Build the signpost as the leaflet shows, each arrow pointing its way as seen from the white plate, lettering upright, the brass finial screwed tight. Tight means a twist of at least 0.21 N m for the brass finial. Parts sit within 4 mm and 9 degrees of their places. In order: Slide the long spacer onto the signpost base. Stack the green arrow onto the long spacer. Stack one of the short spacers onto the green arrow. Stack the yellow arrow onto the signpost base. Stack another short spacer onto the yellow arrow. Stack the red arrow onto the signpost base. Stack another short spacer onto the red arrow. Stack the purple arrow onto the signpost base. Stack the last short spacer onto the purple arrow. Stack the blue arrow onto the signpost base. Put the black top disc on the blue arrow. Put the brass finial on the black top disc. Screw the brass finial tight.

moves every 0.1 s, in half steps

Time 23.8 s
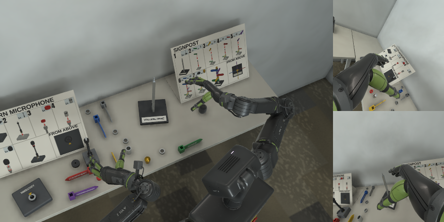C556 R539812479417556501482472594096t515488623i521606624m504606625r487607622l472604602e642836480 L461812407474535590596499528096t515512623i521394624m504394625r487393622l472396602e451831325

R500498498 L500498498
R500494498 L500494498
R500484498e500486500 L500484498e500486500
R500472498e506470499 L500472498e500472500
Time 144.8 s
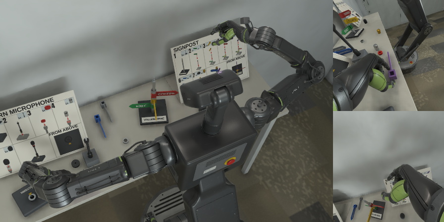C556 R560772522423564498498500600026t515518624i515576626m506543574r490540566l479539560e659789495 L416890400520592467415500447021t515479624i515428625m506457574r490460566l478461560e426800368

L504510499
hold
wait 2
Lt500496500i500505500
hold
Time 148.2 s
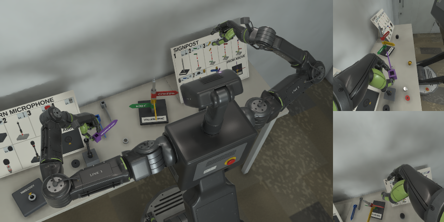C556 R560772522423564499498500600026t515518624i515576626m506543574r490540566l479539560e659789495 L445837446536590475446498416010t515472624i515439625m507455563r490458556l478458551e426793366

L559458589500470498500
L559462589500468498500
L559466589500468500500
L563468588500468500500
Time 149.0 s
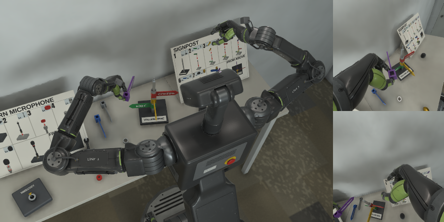C556 R560773522423564498498500600026t515518624i515576626m506543574r490540566l479539560e659789495 L472824487543590494491498400010t515472624i515439625m507455563r490458556l478458551e420803399

L568482581499464504500
L562484574501466504500
L554484564501470504500
L539486546499476504500
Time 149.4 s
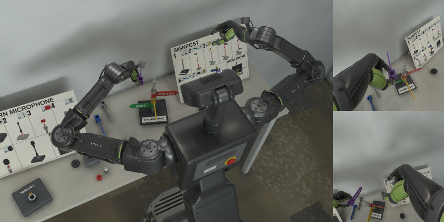C556 R560773523423564498498500600026t515518624i515576626m506543574r490540566l479539560e659789495 L486820504541591504516497401010t515472624i515439625m507455563r490458556l478458551e424802422

L526490531500482502500
L514494515500488502500
L505496503
hold
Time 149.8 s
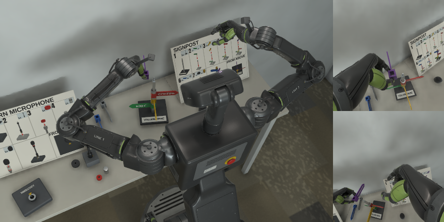C556 R560773522423564498498500600026t515518624i515576626m506543574r490540566l479539560e659789495 L490819509539592507525497403010t515472624i515439625m507455563r490458556l478458551e427800430

hold
hold
hold
L497498495
hold
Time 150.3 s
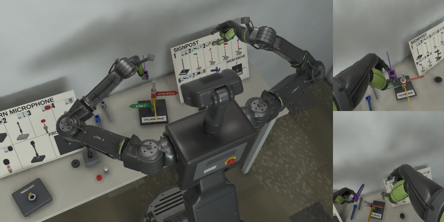C556 R560773522423564498498500600026t515518624i515576626m506543574r490540566l479539560e659789495 L490819509539592507525497403010t515472624i515439625m507455563r490458556l478458551e427800429

hold
L499500496
hold
L502498498
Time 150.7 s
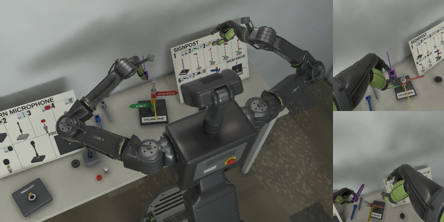C556 R560773522423564498498500600026t515518624i515576626m506543574r490540566l479539560e659789495 L489819509539592507525497403010t515472624i515439625m507455563r490458556l478458551e427801429

L510498500
L523500503502500500500
L534502506503500497500
L541504509
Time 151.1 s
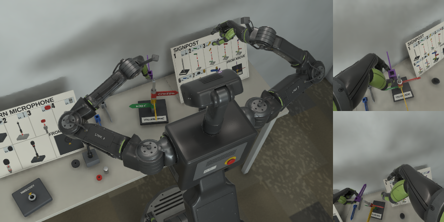C556 R560773522423564498498500600026t515518624i515576626m506543574r490540566l479539560e659789495 L495820510540591508525498403010t515472624i515439625m507455563r490458556l478458551e428801432

L532510507
L519514504502500500500
L508520498
L501522496
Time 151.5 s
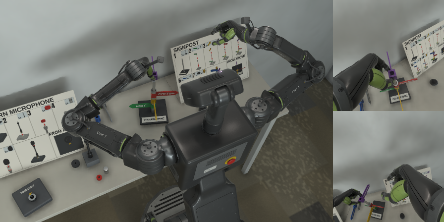C556 R560773522423564498498500600026t515518624i515576626m506543574r490540566l479539560e659789495 L499824511540591509525499403010t515472624i515439625m507455563r490458556l478458551e430803436

L497526497
L498526498
L500522498
L499516496
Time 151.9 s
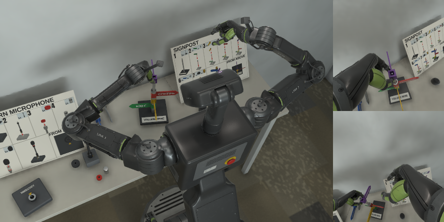C556 R560773522423564498498500600026t515518624i515576626m506543574r490540566l479539560e659789495 L499829512540591509524499403010t515472624i515439625m507455563r490458556l478458551e430807434

L499508496
hold
hold
hold
L499514496
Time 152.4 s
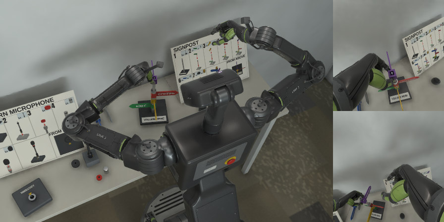C556 R560773522423564498498500600026t515518624i515576626m506543574r490540566l479539560e659789495 L499830511540591509525499403010t515472624i515438625m507455563r490458556l478458551e430807434

L499534496e501512494
L499548496
L499552496
L499544496
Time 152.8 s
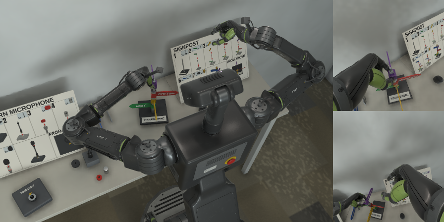C556 R560773522423564498498500600026t515518624i515576626m506543574r490540566l479539560e659789495 L499840511540591509524499403010t515472624i515438625m507455563r490458556l478458551e430812432

L499532496
L499522496
L499514496
L499506496
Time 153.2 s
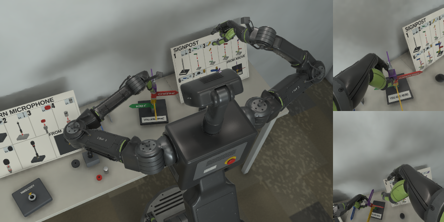C556 R560773522423564498498500600026t515518624i515576626m506543574r490540566l479539560e660789495 L499846511540591509524499403010t515472624i515438625m507455563r490458556l478458551e431815431

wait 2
Lt501485496i502515496
Lt500495499i501505499
Lt500501500i500499500
Lt500503500i500497500
Lt500505500i500495500
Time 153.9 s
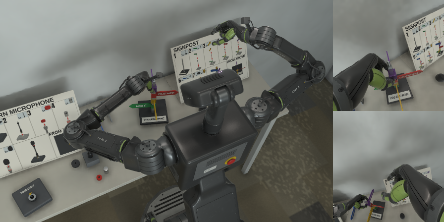C556 R560773522423564498498500600026t515518624i515576626m506543574r490540566l479539560e659789495 L499846511540591509524499403014t515474624i515435626m507455563r490458556l478458551e431815431

Lt500514500i500484499m500501505r500500503l500501501
Lt500510500i500486499m500501504r500501504l501502505
Li500491500m500500506r500502507l500501504
Lt500501500i500499500m500500506r500500504l500501503
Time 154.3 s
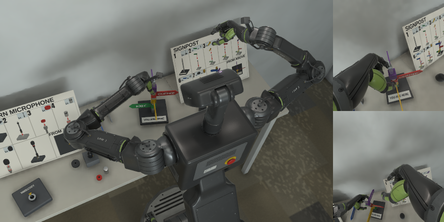C556 R560773522423564498498500600026t515518624i515576626m506543574r490540566l479539560e659789495 L499846511540591509524499403031t515485624i515421625m507456569r490459562l478460555e431815431

Lm500500506r500500503l500500502
Lr500500502
Lm500500502r500500502l501500502
L498496498r500500502
L491496496l500500502
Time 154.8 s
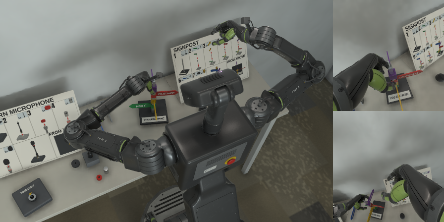C556 R560773522423564498498500600026t515518624i515576626m506543574r490540566l479539560e659789495 L499846511540591509524499403031t515485624i515422625m507456574r490459565l478461558e431815431

L480494492r500501501l500500502
L462492486
L447490483r500501501
L438488481
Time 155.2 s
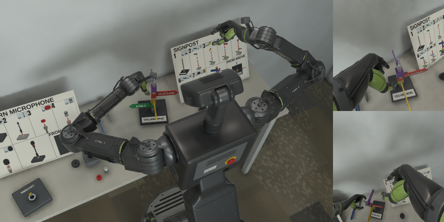C556 R560773522423564498498500600026t515518624i515576626m506543574r490540566l479539560e659789495 L492845509540591509524499403031t515485624i515422625m507456574r490460566l478461560e427813424

L437490476501500496500
L463510453506498480500e478496415
L485532425508494465500
L488544402510494463500
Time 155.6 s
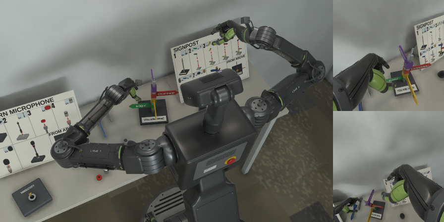C556 R560773523423564498498500600026t515518624i515576626m506543574r490540566l479539560e660789495 L483847500552584513527499404031t515485624i515422625m507456574r490460566l478461560e423813405

L481548391509498469500
L473554391509496475500
L469562400506494480500
L465574412505492487500
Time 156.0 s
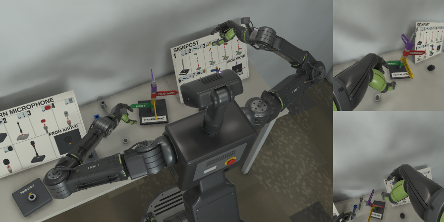C556 R560772522423564498498500600026t515518624i515576626m506543574r490540566l479539560e660789495 L479859476567572520530499405031t515485624i515422625m507456574r490460566l478461560e424806376

L460578425504490491500
L470560449501492494500
L480536476500494498500
L487526487500494500500
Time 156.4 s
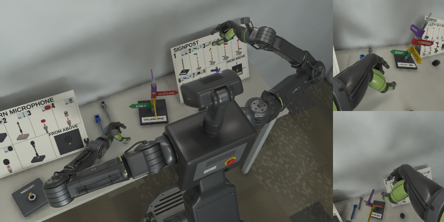C556 R560772522423564498498500600026t515518624i515576626m506543574r490540566l479539560e660789495 L472872465568568526536499407031t515485624i515422625m507456574r490460566l478461560e426801369

L489526488
L490524490500494500500
L490520492500494502500
Re498502502 L490518494499494504500
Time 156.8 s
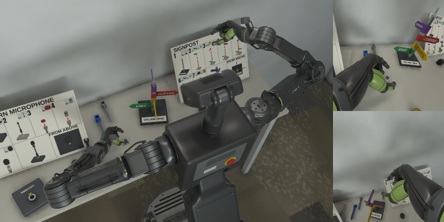C556 R560772522423564498498500600026t515518624i515576626m506543574r490540566l479539560e659790496 L469877463568568528539499408031t515485624i515422625m507456574r490460566l478461560e426803368

Re502494498 L491516496499494504500e517532476
L491512498499492504500
L491516496497492505500e519536475
L487512497497492507500e515526478
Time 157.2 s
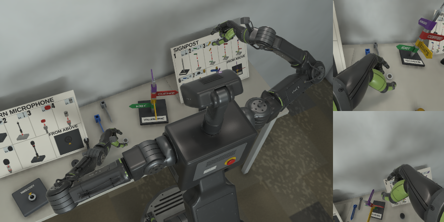C556 R560772522423564498498500600026t515518624i515576626m506543574r490540566l479539560e659789495 L468880462566570529541499409031t515485624i515422625m507456574r490460566l478461560e428808365

L492506500499494504500e508514490
Le502504498
hold
L500498500
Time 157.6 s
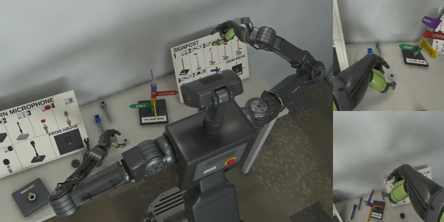C556 R560772522423564498498500600026t515518624i515576626m506543574r490540566l479539560e659789495 L467881463564571530544499410031t515485624i515422625m507456574r490460566l478461560e429810363

L500500502t500499500i500501500
L504510509t500494500i500505500r500500499l501500499
L506522517t500495500i500504500r500499500l501500500
L507532523t500492499i500507499m500500499r500500499l501500499
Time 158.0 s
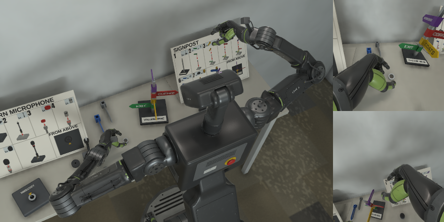C556 R560772522423564499498500600026t515518624i515576626m506543574r490540566l479539560e659789495 L467884465564571530544499410025t515481624i515426625m507456574r490460566l479461559e430813365

L510538524t500499500i500501500m499500500r500500501l500501500
L510538516t500493499i500508499m500500499r500500499l500500499
L506536507t500502501i500498501m500500501r500500501l500500501
L502528502
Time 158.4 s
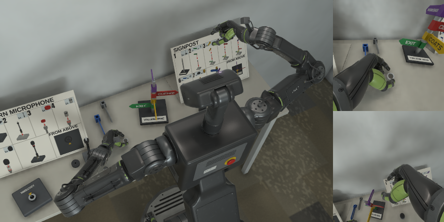C556 R560772522423564498498500600026t515518624i515576626m506543574r490540566l479539560e659789495 L469893468564571530544499410017t515476624i515431625m506456573r490460566l479461559e431823368

L502520500
Lt500502500
L500502498r500500499
hold
Lt498501500
Lt498495500i499506500
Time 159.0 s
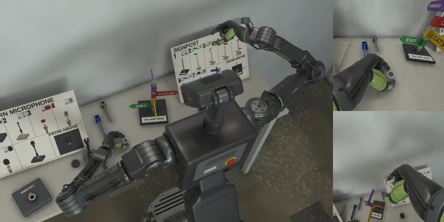C556 R560772522423564498498500600026t515518624i515576626m506543574r490540566l479539560e659789495 L469895469564571531544500410023t516479625i516427626m506456574r490460566l479461560e432824369

hold
Lt499495500i500506500
Lt499495500i500507500
Lt499495500i500507500
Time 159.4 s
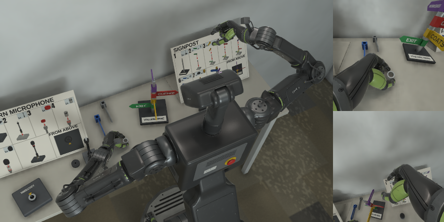C556 R560772522423564498498500600026t515518624i515576626m506543574r490540566l479539560e659789495 L469895469564571531544500410015t516474625i515433626m506456574r490460566l479461560e432824369

Lt499495500i500507500
Lt499499499i500505499
Lt500494498i501508497m500500499l500500499
Lt500490497i502512496m500500497r500500497l500500497
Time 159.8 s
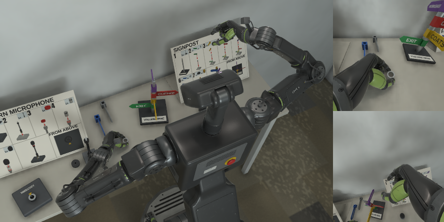C556 R560772522423564498498500600026t515518624i515576626m506543574r490540566l479539560e659789495 L469895469564571531544500410012t516473625i515436626m506456574r490460566l479461560e432825369

Lt500488497l501500497
Lt499489497m500500497r500500497
Lm500500497r500500497l501499498
Li501511497m500500497l501500498
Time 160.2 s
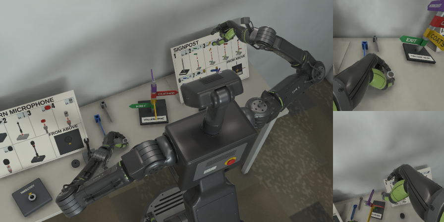C556 R560772522423564498498500600026t515518624i515576626m506543574r490540566l479539560e659789495 L469895468564571531544499410011t516472624i516437626m507456570r490460562l479460556e432824369

Lm500500497r500500497l500500498
Lm500500497r500500497l500500498
L500498498
L502482500m500500497r500499498l500499498
L511460504500502500500t500491498i501509497m500500497r500499498l500499498
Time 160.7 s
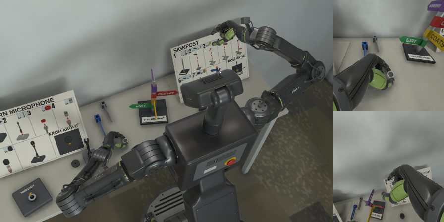C556 R560772522423564498498500600026t515518624i515576626m506543574r490540566l479539560e659789495 L469894468564571530544499410011t515472624i516437626m507456566r490460559l479460553e432824368

L532436515502504498500t501494499i500506498m500499498r500499499
L550416530502506498500t501495500i500505499m500500501r500498500l500499500
L560404546502508498500t501495499m500500502r500499501l500500501
L559398560501510496500t501493499i501507499
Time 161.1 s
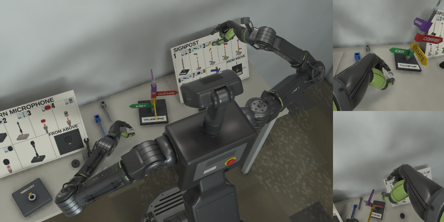C556 R560772522423564499498500600026t515518624i515576626m506543574r490540566l479539560e659789495 L479877475566570528540499408012t515472625i515436626m507456565r490458558l478459552e431825370

L544394566501508496500t501493498i501508498
L530390567502504498500t501492498i501509497
L518386568502502498500t501491498i502510497m500500499r499499499l500500499
L511386565502500498500t501489497i502511497m500499498r499499498l500499499
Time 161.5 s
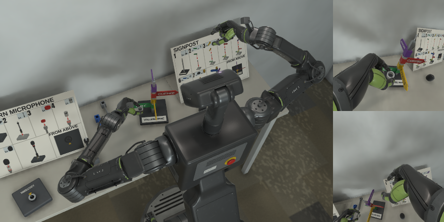C556 R560772522423564499498500600026t515518624i515576626m506543574r490540566l479539560e659789495 L486853490568568526536499407011t516472624i515437626m507456566r490458558l478459553e430830386

L508386562502496500500l500499498
L509388557500494502500t501490498i501509498m500499498
L515402548499492504500t501492498m500500499l501500500
L520422534499492506500t500496499i500506498m500501501r500500501l501501501
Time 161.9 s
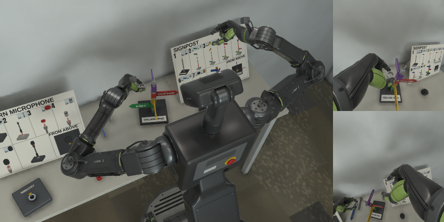C556 R560773522423564499498500600026t515518624i515576626m506543574r490540566l479539560e659789495 L488830504566569529540499408011t516472624i515436626m507455563r490458556l478458551e430830408

L519446520499492504500m500501503r500500502l501501502
L514468509498494502500r500501502
L508484500t501494499i501505499m500500502r500501502l500501502
hold
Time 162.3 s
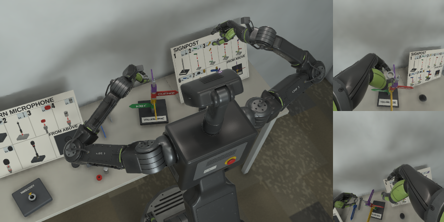C556 R560773522423564498498500600026t515518624i515576626m506543574r490540566l479539560e659789495 L492822507563571531544500410012t516473624i515437625m507456566r490459559l478459553e431828418

hold
hold
L513500505
L527502510
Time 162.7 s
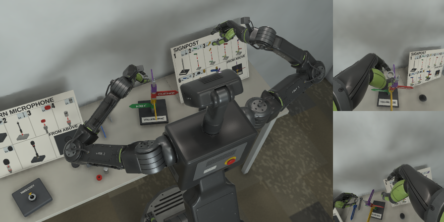C556 R560772522423564498498500600026t515518624i515576626m506543574r490540566l479539560e659789495 L493822508563571531544500410012t516472624i515436626m507456566r490459560l478460554e431828420

L536504514t500495499m500500501r500500501
L537508516
L527514510502500500500
L513520503
